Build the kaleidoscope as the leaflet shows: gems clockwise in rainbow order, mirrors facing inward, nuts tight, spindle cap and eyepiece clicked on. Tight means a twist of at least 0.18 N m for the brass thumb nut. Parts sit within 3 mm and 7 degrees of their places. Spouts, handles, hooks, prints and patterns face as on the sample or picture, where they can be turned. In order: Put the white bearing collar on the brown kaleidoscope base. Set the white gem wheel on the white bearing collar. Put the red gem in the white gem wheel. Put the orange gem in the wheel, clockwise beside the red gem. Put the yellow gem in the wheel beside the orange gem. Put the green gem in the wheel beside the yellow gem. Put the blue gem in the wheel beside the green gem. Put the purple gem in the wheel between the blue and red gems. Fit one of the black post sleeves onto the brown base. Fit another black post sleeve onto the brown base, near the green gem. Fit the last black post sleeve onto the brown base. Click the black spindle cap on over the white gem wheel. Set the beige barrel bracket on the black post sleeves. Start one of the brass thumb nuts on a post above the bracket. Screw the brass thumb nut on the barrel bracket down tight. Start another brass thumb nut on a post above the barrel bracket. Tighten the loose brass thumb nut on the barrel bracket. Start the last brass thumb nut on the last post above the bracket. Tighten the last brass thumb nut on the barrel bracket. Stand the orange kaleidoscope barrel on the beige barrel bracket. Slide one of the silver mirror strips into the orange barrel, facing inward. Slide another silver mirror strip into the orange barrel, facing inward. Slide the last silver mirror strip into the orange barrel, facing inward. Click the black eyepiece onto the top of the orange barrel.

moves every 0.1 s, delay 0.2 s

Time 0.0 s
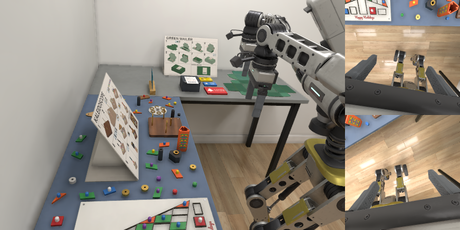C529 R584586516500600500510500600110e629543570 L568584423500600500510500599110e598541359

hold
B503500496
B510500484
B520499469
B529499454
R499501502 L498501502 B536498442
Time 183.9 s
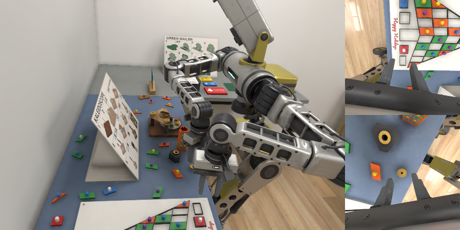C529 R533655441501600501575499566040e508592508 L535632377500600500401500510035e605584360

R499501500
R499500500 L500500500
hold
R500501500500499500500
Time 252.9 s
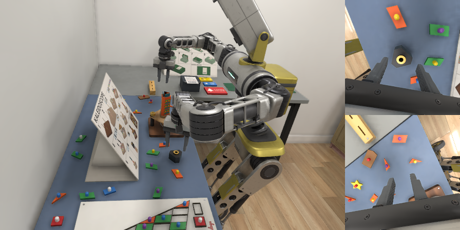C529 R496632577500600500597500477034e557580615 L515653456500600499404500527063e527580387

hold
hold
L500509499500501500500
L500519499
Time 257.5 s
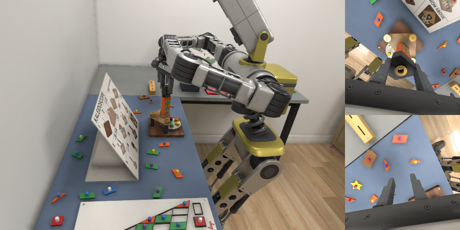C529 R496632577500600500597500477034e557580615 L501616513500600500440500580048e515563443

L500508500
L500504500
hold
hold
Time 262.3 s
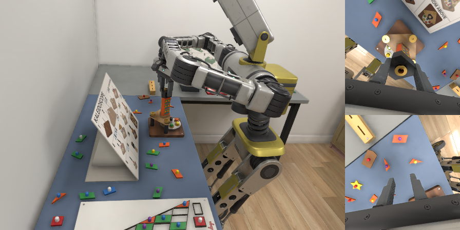C529 R496632577500600500597500477034e557580615 L500620513499600500440499580048e514565442

L500503502
L501504502
L502503502
hold
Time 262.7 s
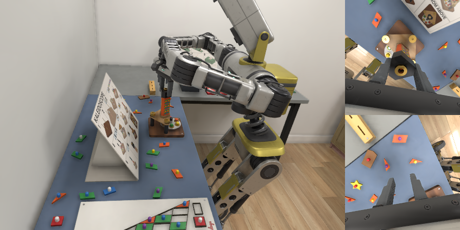C529 R496632577500600500597500477034e557580615 L500620513499600499440500580048e514565443

hold
L502503501
L502503500
L501503499
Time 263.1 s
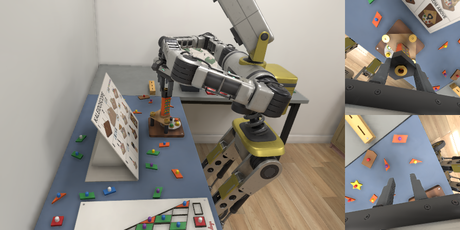C529 R496632577500600500597500477034e557580615 L501620514499600499440500580048e514565443

L501503499
L501503498
L501504497
hold
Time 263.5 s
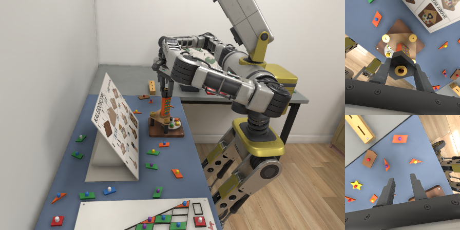C529 R496632577500600500597500477034e557580615 L501620514499600500440499580048e514565443

L499503498
L498504498
hold
L499503499
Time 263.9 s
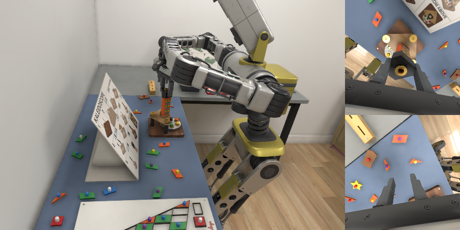C529 R496632577500600500597500477034e557580615 L501620513499600500440499580048e514565442

L499503499
L499504500
hold
L500503501
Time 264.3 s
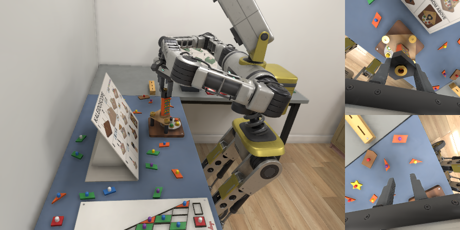C529 R496632577500600500597500477034e557580615 L500620513499600500440499580048e514565442

L500503502
hold
L501504502
L501503503
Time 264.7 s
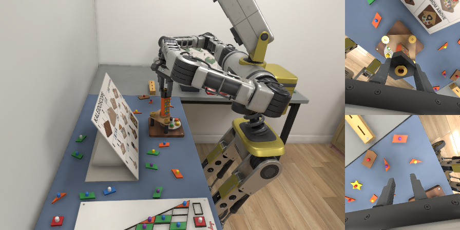C529 R496632577500600500597500477034e557580615 L500620513499600500440500580048e514565443

L501503503
L502503503
hold
hold
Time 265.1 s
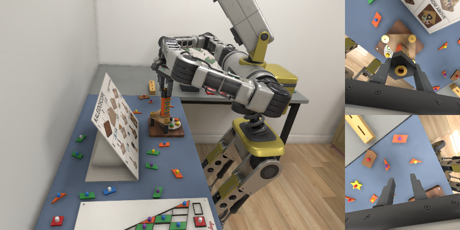C529 R496632577500600500597500477034e557580615 L500620514499600499440500580048e514565444

L502504501
L503503502
L503503502
R500500501 L502503501
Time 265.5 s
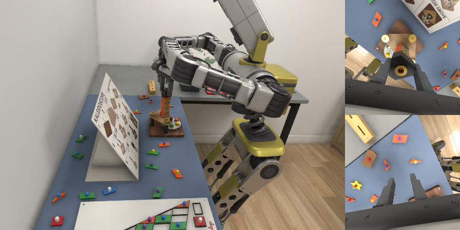C529 R496632577500600500597500477034e557580615 L501620514499600499440500580048e514565444

hold
L502503500
hold
L502503500
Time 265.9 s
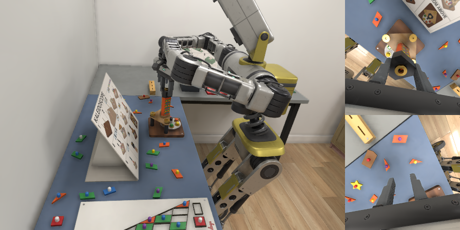C529 R496632577500600500597500477034e558580615 L501620514499600499440500580048e514565444

L502503499
L502504498
L501503498
hold
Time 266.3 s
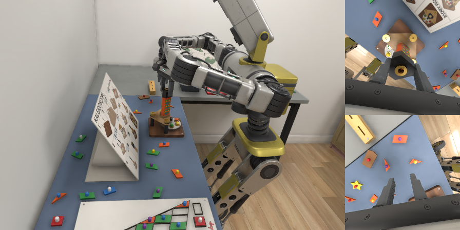C529 R496632577500600500597500477034e558580615 L501620514499600500440499580048e514565443

L500504498
L500504497
L499503497
L498504497
